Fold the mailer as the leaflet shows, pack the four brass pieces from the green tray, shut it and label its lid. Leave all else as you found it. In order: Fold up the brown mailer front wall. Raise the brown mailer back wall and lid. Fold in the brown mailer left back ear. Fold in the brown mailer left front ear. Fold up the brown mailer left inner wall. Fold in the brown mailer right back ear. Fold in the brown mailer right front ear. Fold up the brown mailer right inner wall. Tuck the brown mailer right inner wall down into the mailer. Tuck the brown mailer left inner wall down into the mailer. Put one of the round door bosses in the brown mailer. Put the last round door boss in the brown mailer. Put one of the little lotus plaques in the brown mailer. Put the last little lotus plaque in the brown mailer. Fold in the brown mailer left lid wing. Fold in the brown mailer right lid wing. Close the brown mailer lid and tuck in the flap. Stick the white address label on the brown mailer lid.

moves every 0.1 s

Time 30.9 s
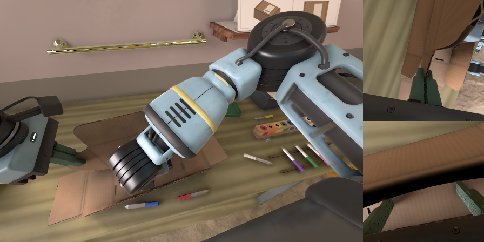C546 R476607294488594533594499535110e542522312 L442574288524595522536512407002e371536228 E483546

R497505510 L490497519491500497500
R496504515 L487493529490500497500
R495504517 L485492536492499497500
R494504517e499501500 L484494541492499497500
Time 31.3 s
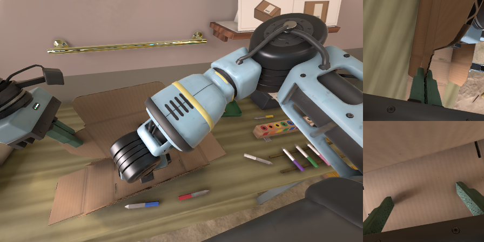C546 R475607299489594532594500535110e544523313 L437569300529595508535497406002e375535236 E483546

R494504518 L484498544491499498500
R494504519 L485502544491499498500
R494504519 L486503542491499498500
R494504519 L487504540492499498500e526497530
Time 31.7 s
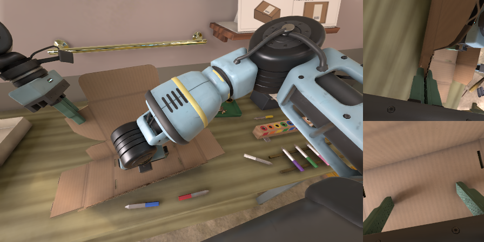C546 R472608306489594532594500535110e544523313 L431568317534594494535482408002e384535249 E483546

R495504516 L487503537494499498500e527496529
R496504514 L488502534495499499500e529497527
R497504511 L489501530496500499514e530496524
R499504506 L492500520
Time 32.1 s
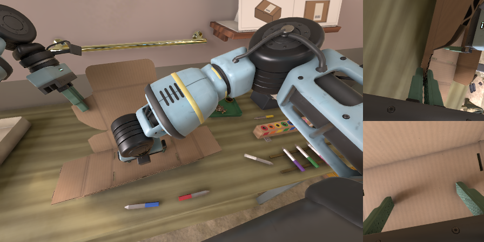C546 R471607310489594532594500534110e545524313 L426568329537592487534473410012e396533261 E483546

L496500510500499500526
R500504501 L498502504
L496502502501499499505
L483503496504499497500
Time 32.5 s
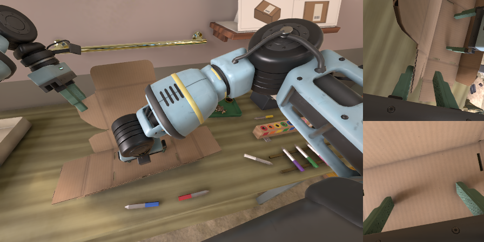C546 R470607310489594532594500534110e544524313 L424569331538592488535474410035e398533263 E483546

R500502501 L469506490507498494496
R501494501500498499500 L464514490509498492500
R501485502500494499500 L470523492509498491486
R503482503499488498500 L478532496508498491500e478522477
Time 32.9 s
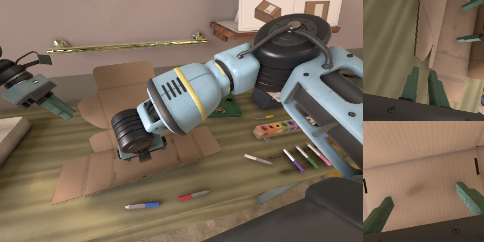C546 R471604311488594531592499540110e546523313 L411576326548588501535482408017e386540252 E483546

R505486504498482496500 L484538498507498491491e484524481
R507493506497474494500 L490542500507498492500e488526484
R509498508497468493500 L495541501506498493493e492526487
R511500509497465492500 L501537502505499494500e496521490
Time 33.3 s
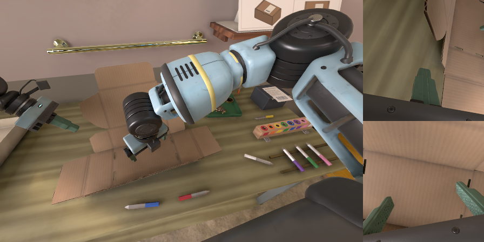C546 R474601314486597522568494573110e553521314 L407593326557581511536487408000e381550244 E483546

R512502508496463491497 L505531501505499495500
R512503508496462491500e512506503 L504518500
R512503509496462491500e509507503 L501506500
R512502509496462492500e507506502
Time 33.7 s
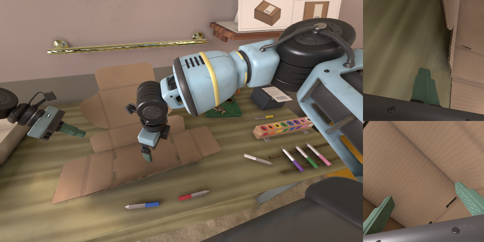C546 R479602318490599509518493598107e558525316 L408600327560579514536489407000e380555242 E483546

R513502509496462492500
R513503509497462491500
R512501509497464492500
R508502505498478495500
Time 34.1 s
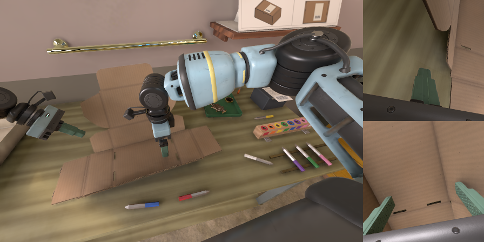C546 R484602321499600500466499594107e560527317 L408599327560579514536489407000e380555242 E483546

R503501502499492498500
hold
hold
hold
hold
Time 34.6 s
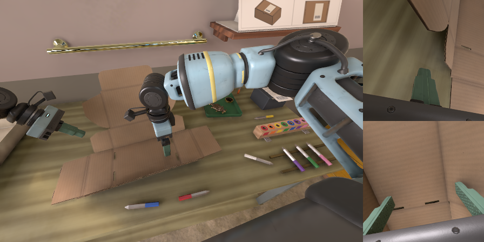C546 R485602321500600500464500593107e560528317 L408599327560579514536489407000e380555242 E483546

R501505493500501500500
R503509486500502500500
R503511486e501500500
R502510491500501500500
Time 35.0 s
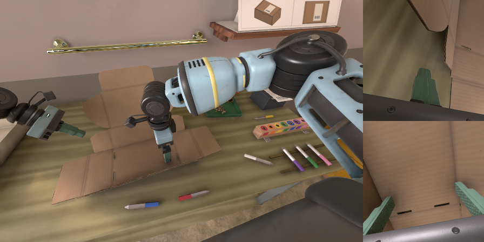C546 R486606317500600500466500594107e560529317 L408600327560579514536489407000e380555242 E483546

R501510494
R501510497
R499506504
R497505510
